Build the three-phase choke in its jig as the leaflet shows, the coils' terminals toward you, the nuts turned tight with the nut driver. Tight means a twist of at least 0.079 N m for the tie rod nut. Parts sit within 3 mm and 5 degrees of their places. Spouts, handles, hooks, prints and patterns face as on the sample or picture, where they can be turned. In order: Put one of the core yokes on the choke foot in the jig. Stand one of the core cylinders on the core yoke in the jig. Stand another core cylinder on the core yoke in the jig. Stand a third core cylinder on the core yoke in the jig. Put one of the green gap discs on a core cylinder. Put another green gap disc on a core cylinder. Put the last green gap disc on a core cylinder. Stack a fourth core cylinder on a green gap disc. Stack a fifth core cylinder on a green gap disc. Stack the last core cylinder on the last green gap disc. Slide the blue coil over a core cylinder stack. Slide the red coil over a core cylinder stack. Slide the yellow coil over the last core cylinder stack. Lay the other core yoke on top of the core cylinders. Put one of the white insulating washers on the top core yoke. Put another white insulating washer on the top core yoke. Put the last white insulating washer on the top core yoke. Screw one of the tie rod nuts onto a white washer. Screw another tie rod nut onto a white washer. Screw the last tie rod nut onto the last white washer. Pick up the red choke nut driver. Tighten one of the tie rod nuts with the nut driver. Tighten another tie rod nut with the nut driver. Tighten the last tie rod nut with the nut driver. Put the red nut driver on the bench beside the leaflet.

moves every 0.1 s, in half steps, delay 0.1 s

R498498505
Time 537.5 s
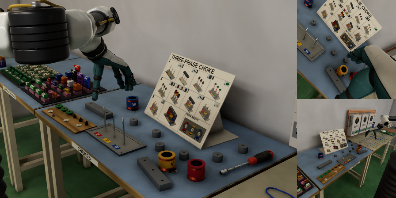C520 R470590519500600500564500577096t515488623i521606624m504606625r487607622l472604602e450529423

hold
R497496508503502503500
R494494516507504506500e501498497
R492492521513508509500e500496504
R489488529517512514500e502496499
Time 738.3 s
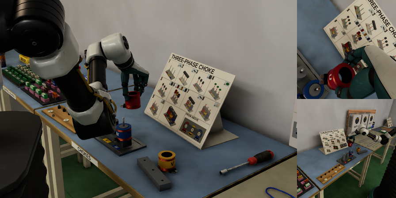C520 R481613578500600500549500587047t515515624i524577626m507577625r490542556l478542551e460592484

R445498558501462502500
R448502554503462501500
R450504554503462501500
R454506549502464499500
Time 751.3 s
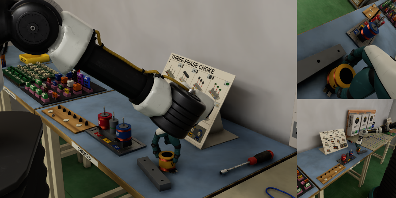C520 R512650531500600500421500562047t515515624i524577625m506578625r490541557l478541552e512575446

R495442504500504500500
R491432509499512498500
R484434518499524498500r499501499
R476442529500532500500
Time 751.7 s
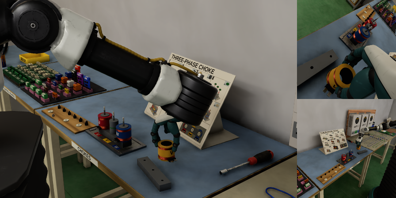C520 R511638533501600500427501568047t515515624i524577625m506578625r490542556l478542551e519565444

R468448536501538502500
R464452543500540500500
R463454545500540500500
R461454549500540500500
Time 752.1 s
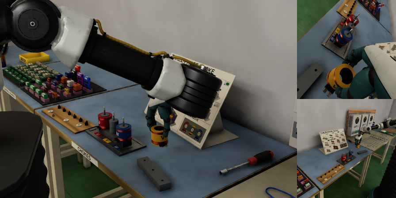C520 R505630541500600500445500584047t515515624i524577625m506578625r490542556l478542551e520563443

R459458550500540500500
R458462552500540500500
R459464554500540500500
R457466555502540499500
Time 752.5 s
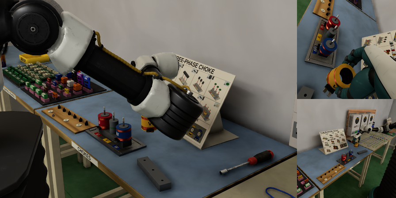C520 R497622551500600499472500596047t515515624i524577625m506578625r490542556l478542551e511576448

R457470555502540499500
R456474553499538498500
R456476553499538498500
R458480552501540497500
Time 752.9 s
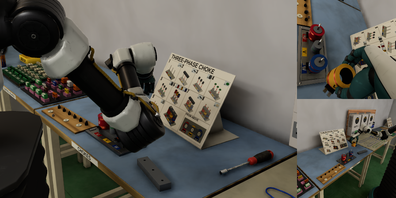C520 R489617563499600499500501600047t515515624i524577625m506578625r490542556l478542551e491591460

R460484551502540499500
R461490549500540500500
R462494546499538498500
R463498543501538497500
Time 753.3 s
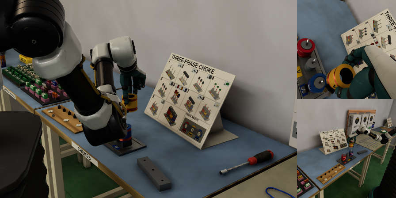C520 R480615574499600499529501596047t515515624i524577625m506578625r490542556l478542551e470595475

R467502539501538497500
R468506536501538497500
R475508531500536500500
R479510523500530500500
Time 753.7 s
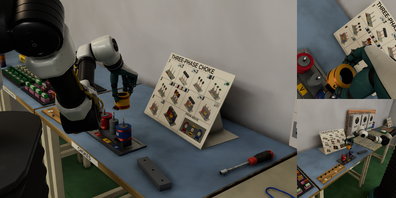C520 R473617583499600499556501583047t515515624i524577625m506578625r490542556l478542551e451592486

R490504511502518499500
R495498502
hold
hold
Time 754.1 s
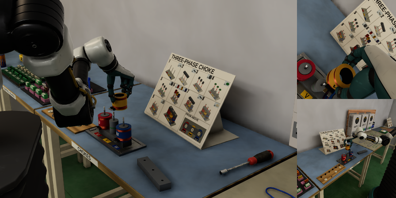C520 R472619585500600500563500578047t515515624i524577625m506578625r490542556l478542551e449590488

hold
hold
R498494496
R500492496
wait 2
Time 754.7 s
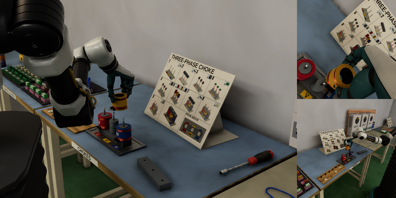C520 R472618585500600500562500578047t515515624i524577625m506578625r490542556l478542551e449590488

hold
R483500497
R468508497499500498500
R465518496
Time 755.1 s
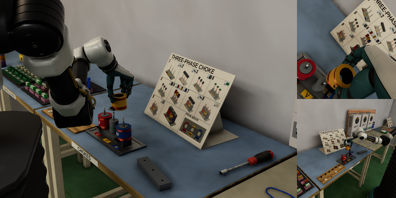C520 R469620585500600500562500578047t515515624i524577625m506578625r490542556l478542551e447591488

R472524497501500497500
R485530496
R494532496
R499526498
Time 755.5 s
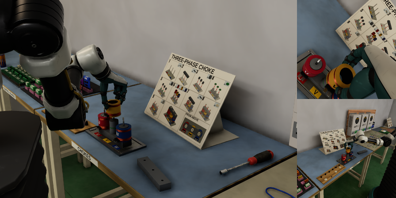C520 R466626585501600500562499578047t515515624i524577625m506578625r490542556l478542551e444592486

R499522498
R498512496
R498506496
R497502499
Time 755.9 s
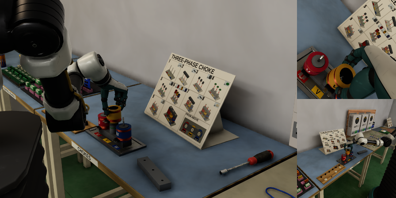C520 R466631585501600500562499578047t515515624i524577625m506578625r490542556l478542551e444593485

R499502498
hold
hold
hold
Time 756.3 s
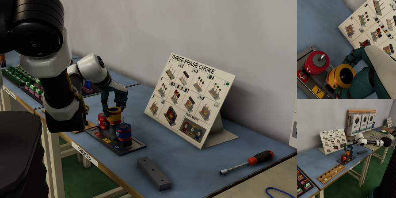C520 R466632585501600500562499578047t515515624i524577625m506578625r490542556l478542551e444593485

R497502497
R497510497
R498518496
R499518498
R499522498
